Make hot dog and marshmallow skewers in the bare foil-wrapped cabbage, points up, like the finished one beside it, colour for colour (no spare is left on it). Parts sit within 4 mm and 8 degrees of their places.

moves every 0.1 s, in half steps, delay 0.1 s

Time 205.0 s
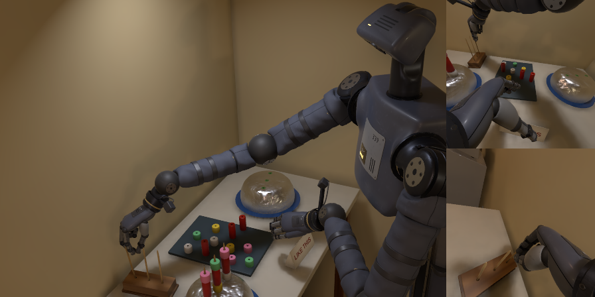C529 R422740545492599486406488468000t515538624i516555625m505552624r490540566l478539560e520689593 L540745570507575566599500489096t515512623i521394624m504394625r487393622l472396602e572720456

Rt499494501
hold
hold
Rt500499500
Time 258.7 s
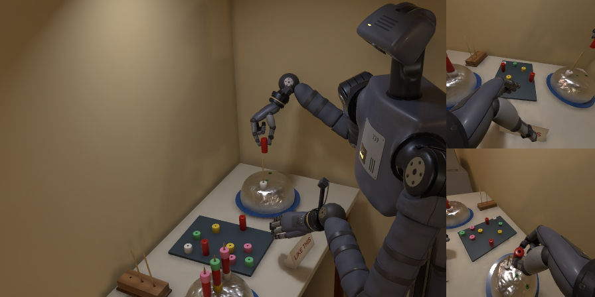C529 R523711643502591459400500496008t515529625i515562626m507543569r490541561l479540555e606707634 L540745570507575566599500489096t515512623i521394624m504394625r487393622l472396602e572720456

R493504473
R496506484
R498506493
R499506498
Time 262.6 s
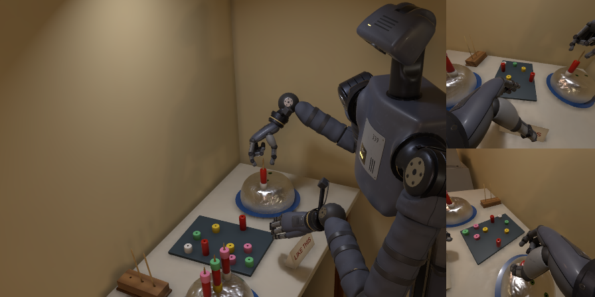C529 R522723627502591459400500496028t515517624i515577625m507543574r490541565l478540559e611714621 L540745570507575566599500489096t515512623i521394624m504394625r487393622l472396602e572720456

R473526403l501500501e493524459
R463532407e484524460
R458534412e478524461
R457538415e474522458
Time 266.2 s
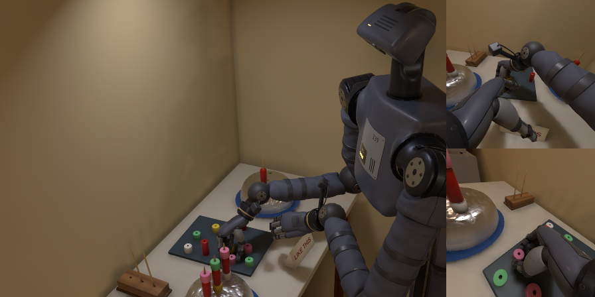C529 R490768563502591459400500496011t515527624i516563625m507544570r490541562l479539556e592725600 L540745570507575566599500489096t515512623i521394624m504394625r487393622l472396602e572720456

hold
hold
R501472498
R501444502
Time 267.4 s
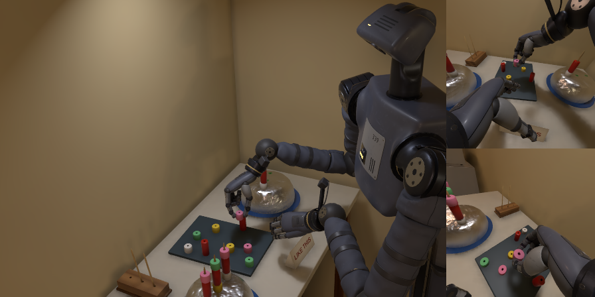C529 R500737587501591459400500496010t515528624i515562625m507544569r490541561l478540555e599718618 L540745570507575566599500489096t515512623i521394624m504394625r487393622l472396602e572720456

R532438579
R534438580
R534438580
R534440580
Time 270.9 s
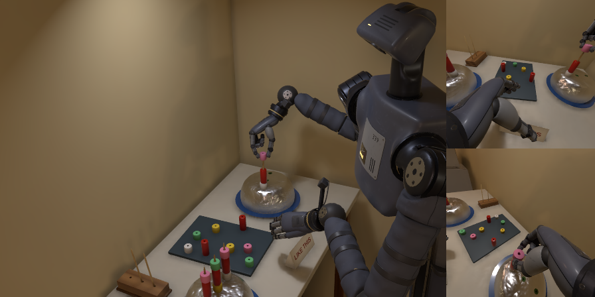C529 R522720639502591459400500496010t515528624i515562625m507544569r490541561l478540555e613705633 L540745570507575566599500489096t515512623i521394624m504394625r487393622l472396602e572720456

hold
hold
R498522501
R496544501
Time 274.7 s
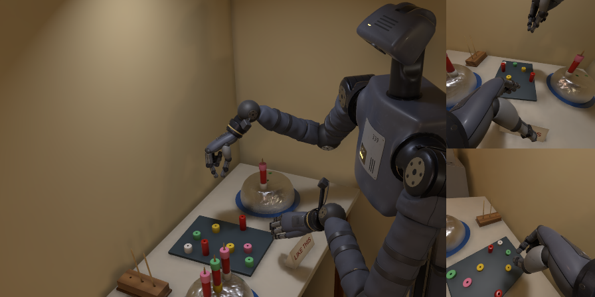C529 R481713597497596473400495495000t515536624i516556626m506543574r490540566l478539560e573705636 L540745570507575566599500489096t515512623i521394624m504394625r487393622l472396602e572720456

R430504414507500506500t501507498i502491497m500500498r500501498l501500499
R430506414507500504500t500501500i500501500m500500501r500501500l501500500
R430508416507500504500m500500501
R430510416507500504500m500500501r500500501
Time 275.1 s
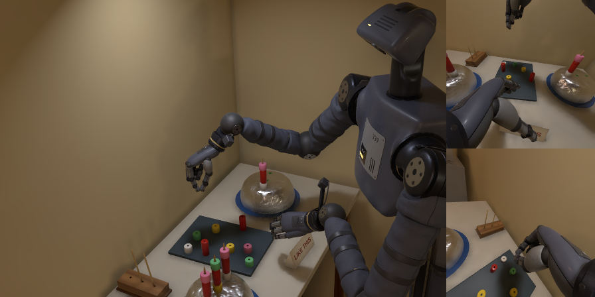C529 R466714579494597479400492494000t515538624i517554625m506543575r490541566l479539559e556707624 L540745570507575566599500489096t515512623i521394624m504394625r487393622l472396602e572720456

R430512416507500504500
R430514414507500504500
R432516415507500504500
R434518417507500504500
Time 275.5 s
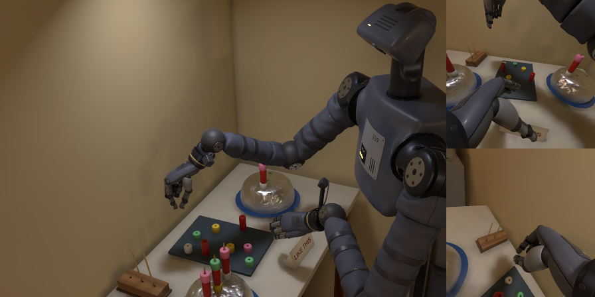C529 R451717561492598484401490493000t515537624i516556625m506544575r490540566l479539560e541706609 L540745570507575566599500489096t515512623i521394624m504394625r487393622l472396602e572720456

R436518422505500504500
R449514438505500504500
R462510456
R481506478501502502500
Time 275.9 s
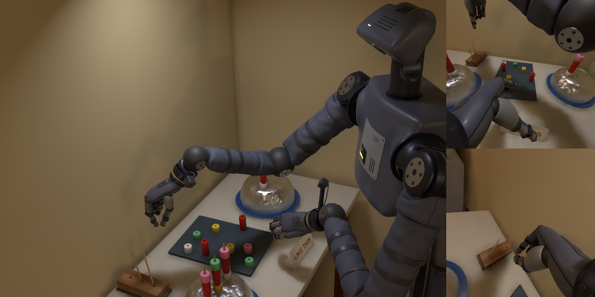C529 R439720547490599488401489493000t515537624i516556625m506544575r490540566l479539560e533703596 L540745570507575566599500489096t515512623i521394624m504394625r487393622l472396602e572720456

hold
R502502501
hold
hold
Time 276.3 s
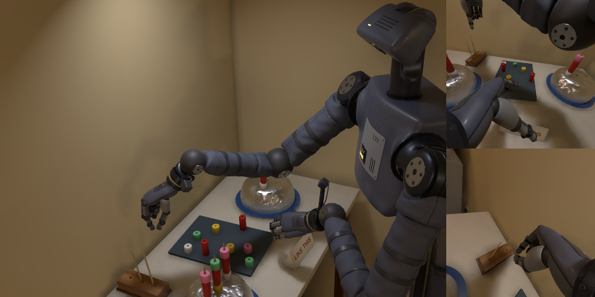C529 R439721546489599488401488493000t515537624i516556625m506544575r490540566l479539560e532703595 L540745570507575566599500489096t515512623i521394624m504394625r487393622l472396602e572720456

hold
R500500500t500494500m500497504
Rm500500508
Rm500501508
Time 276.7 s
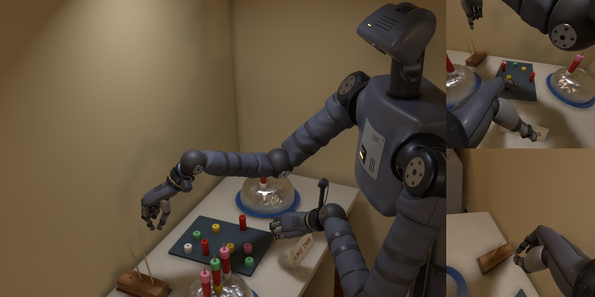C529 R439721546489599488401488494000t515533624i516556625m506542579r490540566l479539560e532703595 L540745570507575566599500489096t515512623i521394624m504394625r487393622l472396602e572720456

Rm500501508
Rm499499506
Rm499499505
Rm500499506
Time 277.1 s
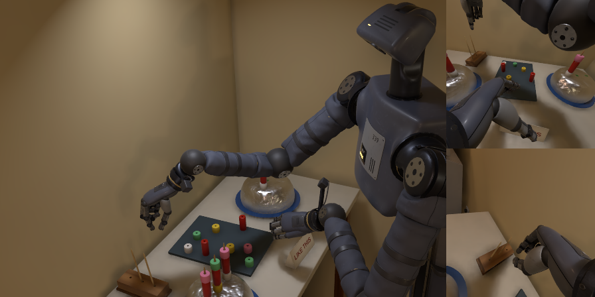C529 R439721546489599488401488494002t515532624i516556625m505542588r490540566l479539560e532703595 L540745570507575566599500489096t515512623i521394624m504394625r487393622l472396602e572720456

Rm500499506
Rm500500506
Rm500500506
Rm500500506
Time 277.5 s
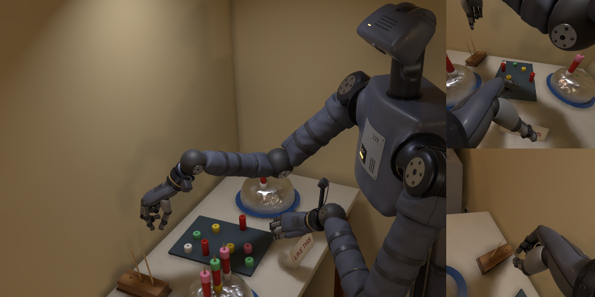C529 R439721546489599488401488494002t515532624i516556625m506541596r490540566l479539560e532703595 L540745570507575566599500489096t515512623i521394624m504394625r487393622l472396602e572720456

Rm500500506
R496500499m500501506
R480506499m500501506
R459514497m499502506
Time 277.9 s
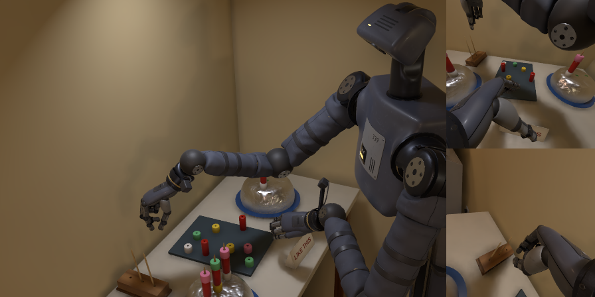C529 R437721546489599488401488494002t515532624i516556625m506542604r490540566l479539560e531702594 L540745570507575566599500489096t515512623i521394624m504394625r487393622l472396602e572720456

R441522496m499502506
R433526496m500502506e459458482
R441520496t499500500m500502506e462458487
R456514500m500503505
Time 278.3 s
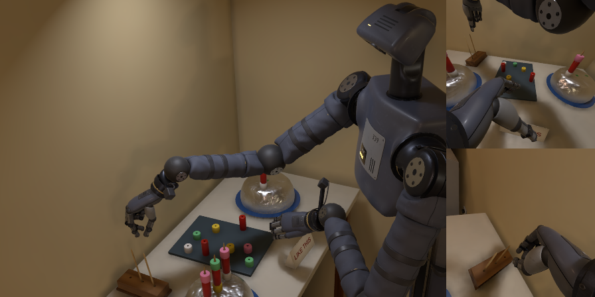C529 R424726545490599488401489493003t515532624i516556626m505544612r490540566l479539560e524695590 L540745570507575566599500489096t515512623i521394624m504394625r487393622l472396602e572720456

R477506500m500503505
Rm500503505
Rm500503505
Rm499504505
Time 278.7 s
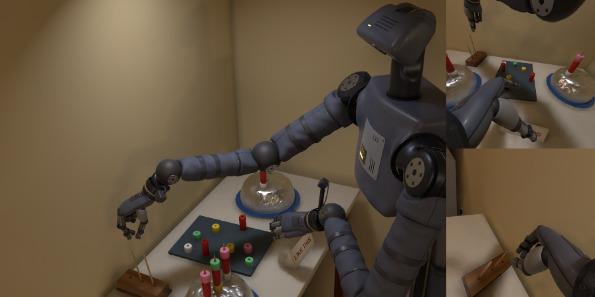C529 R421727545489599488401488493005t514532624i516556626m505548618r490540566l479539560e522693588 L540745570507575566599500489096t515512623i521394624m504394625r487393622l472396602e572720456

R500502500m499504505
hold
Rm500502502
hold
R501500498
R496502484
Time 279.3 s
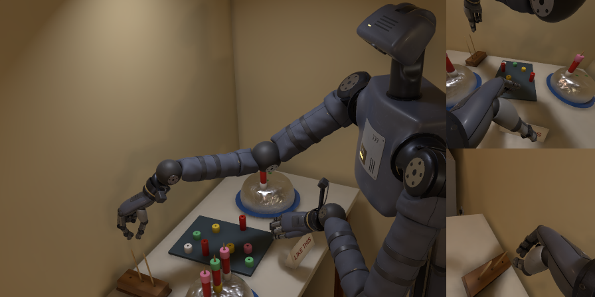C529 R421727545489599488401488493007t514531624i516556626m504552623r490540566l479539560e522693588 L540745570507575566599500489096t515512623i521394624m504394625r487393622l472396602e572720456

R492504471
R491504466
R492504475
R495506486
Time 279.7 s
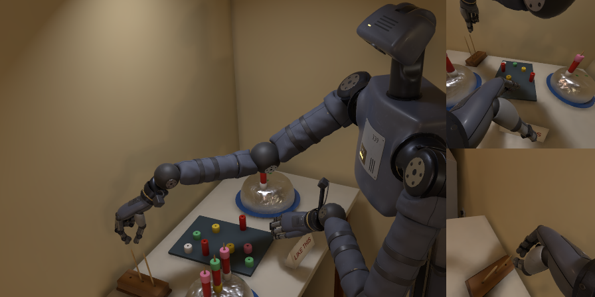C529 R420728539489599488401488493007t514531624i516556626m504552623r490540566l479539560e521691583 L540745570507575566599500489096t515512623i521394624m504394625r487393622l472396602e572720456

R499508496
R501512498
R502520501
R504528501
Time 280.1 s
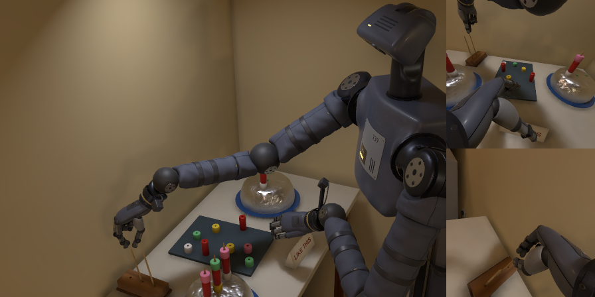C529 R420730538489599488401488493007t514531624i516556626m504552623r490540566l479539560e521691582 L540745570507575566599500489096t515512623i521394624m504394625r487393622l472396602e572720456

R504532501
R508534500
R510532501
R508526502
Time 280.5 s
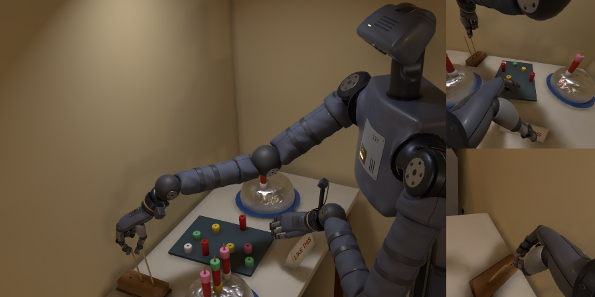C529 R421737538489599488401488493007t514531624i516556626m504552623r490540566l479539560e523694582 L540745570507575566599500489096t515512623i521394624m504394625r487393622l472396602e572720456

R504520501
hold
hold
hold
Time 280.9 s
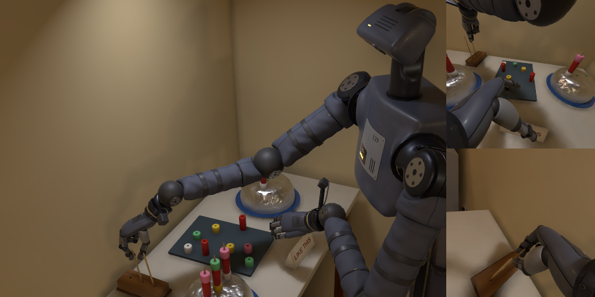C529 R422741539489599488401488493007t514531624i516556626m504552623r490540566l479539560e523695581 L540745570507575566599500489096t515512623i521394624m504394625r487393622l472396602e572720456

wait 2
Rt500502501
hold
Rt500503501
Rt501506499
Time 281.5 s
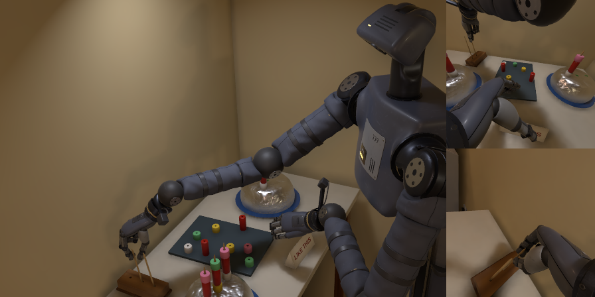C529 R422740538489599488401488493006t514533625i516556626m504552623r490540566l479539560e523695581 L540745570507575566599500489096t515512623i521394624m504394625r487393622l472396602e572720456

Rt501507499
Rt501506499
hold
Rt501504499
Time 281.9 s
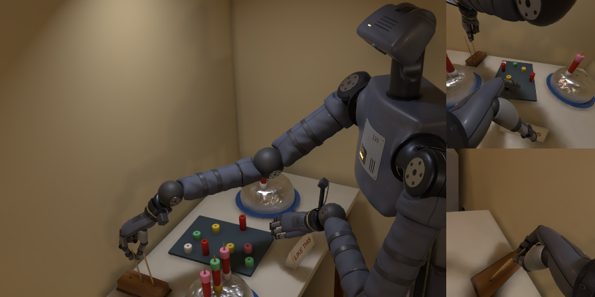C529 R422740539489599488401488493000t515539624i516557626m504552623r490540566l479539560e523695581 L540745570507575566599500489096t515512623i521394624m504394625r487393622l472396602e572720456

Rt501505499
Rt501506498
Rt501507498
R500500500t500506498m500499500
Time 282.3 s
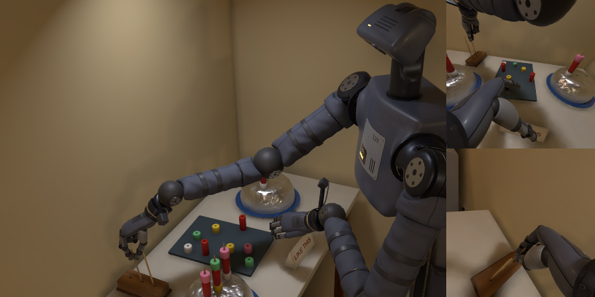C529 R422740539489599488401488493000t516542624i516557626m504553624r490540566l479539560e523695581 L540745570507575566599500489096t515512623i521394624m504394625r487393622l472396602e572720456

R502500501
R509498505t499503499m501498499
R517492507
R513476506
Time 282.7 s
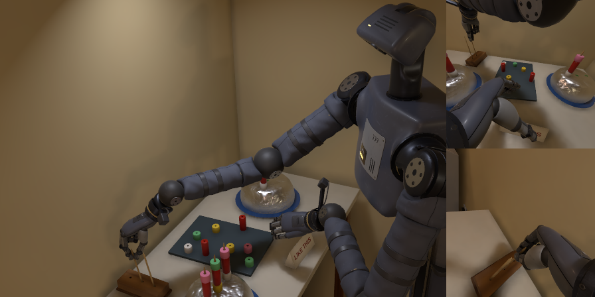C529 R423740539489599488401488494000t516543624i516558626m504553624r490540566l479539560e525696583 L540745570507575566599500489096t515512623i521394624m504394625r487393622l472396602e572720456

R506460502
R502450501
R501452502
R507454512500498500500
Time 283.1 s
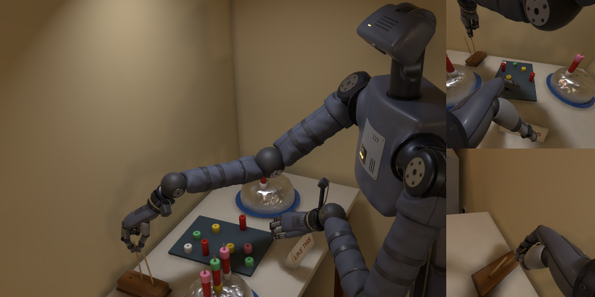C529 R424732540489599488401488494000t516543624i516558626m505553624r490540566l479539560e524696585 L540745570507575566599500489096t515512623i521394624m504394625r487393622l472396602e572720456

R516460525500496500500
R531472552500496500500
R546484575500494500500
R554490590501492498500e543520591
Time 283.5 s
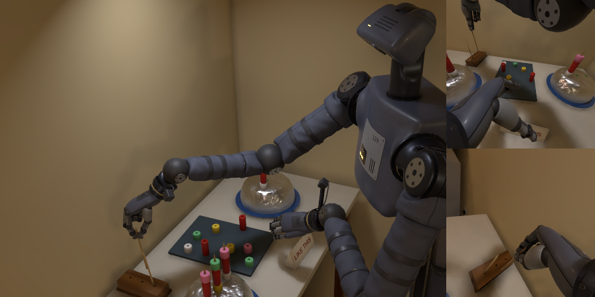C529 R429724548489599488401488491000t516543624i516558626m505553624r490540566l479539560e528699596 L540745570507575566599500489096t515512623i521394624m504394625r487393622l472396602e572720456

R557492593501490498500
R557492595498492499500
R557494593498492499500
R555490592500492500500
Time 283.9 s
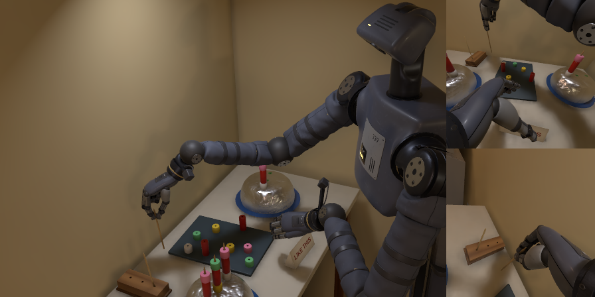C529 R441723568489599487402487485000t516543624i516558626m505553624r490540566l479539560e539701616 L540745570507575566599500489096t515512623i521394624m504394625r487393622l472396602e572720456

R555490592501492498500
R557492593501492498500
R557492593501490498500
R555492594500490500500
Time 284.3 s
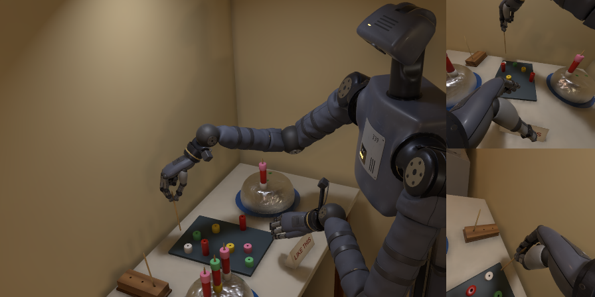C529 R453721587490599487403488479000t516543624i516558626m505553624r490540566l479539560e552699633 L540745570507575566599500489096t515512623i521394624m504394625r487393622l472396602e572720456

R555492594498492499500
R557492593499492498500
R558492591501492498500
R560492589500492500500
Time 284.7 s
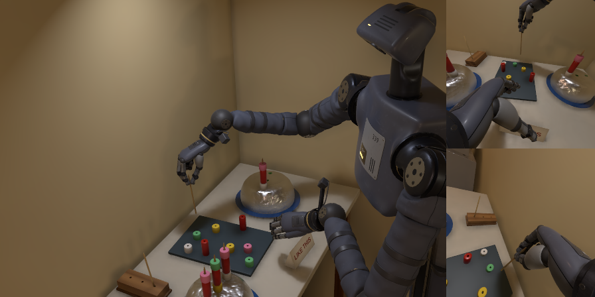C529 R464719608492599486404488473000t516543624i516558626m505553624r490540566l479539560e567691647 L540745570507575566599500489096t515512623i521394624m504394625r487393622l472396602e572720456

R565492587500492500500
R571490582500492500500e578464534
R577490575501490498500e578480519
R582492570501492498500e578498505
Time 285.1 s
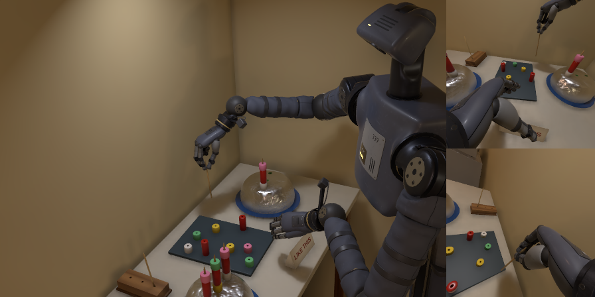C529 R479717626492599485406487467000t516543624i516558626m505553624r490540566l479539560e584683655 L540745570507575566599500489096t515512623i521394624m504394625r487393622l472396602e572720456

R586494563501492498500
R592494557501492498500
R598494550501492498500
R602496545501492498500
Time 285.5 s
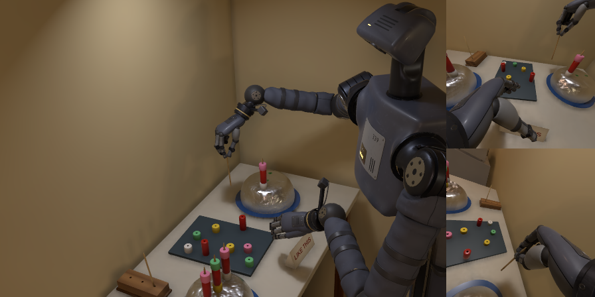C529 R497715639492599485409487462000t516543624i516558626m505553624r490540566l479539560e601687652 L540745570507575566599500489096t515512623i521394624m504394625r487393622l472396602e572720456

R603496541501492498500
R602496536499494498500
R596498535499494498500
R572512526
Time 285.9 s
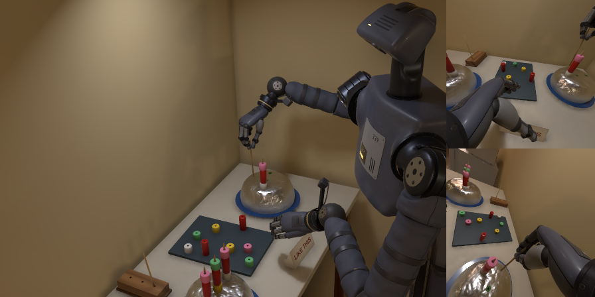C529 R518713648493599485411487457000t516543624i516558626m505553624r490540566l479539560e616690646 L540745570507575566599500489096t515512623i521394624m504394625r487393622l472396602e572720456

R546526515499496498500
R521524506
hold
R500502500501500498500
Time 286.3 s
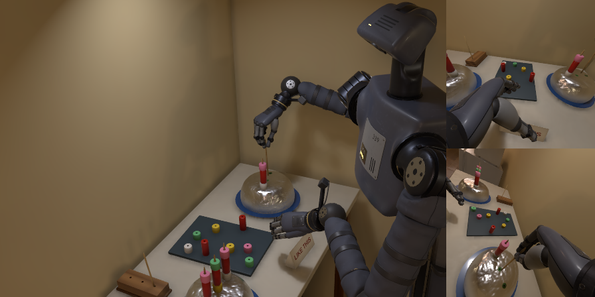C529 R527717651494599484412487455000t516543624i516558626m505553624r490540566l479539560e620692643 L540745570507575566599500489096t515512623i521394624m504394625r487393622l472396602e572720456

hold
hold
hold
R500504500496500505500
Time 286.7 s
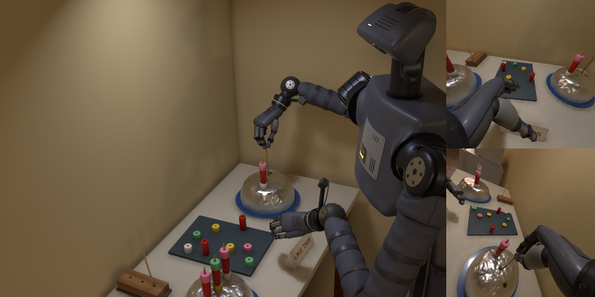C529 R527717651494599485412488455000t516543624i516558626m505553624r490540566l479539560e620691643 L540745570507575566599500489096t515512623i521394624m504394625r487393622l472396602e572720456

R500508500493500509500
R500510500494500507500
R500510500497500503500
R500510500
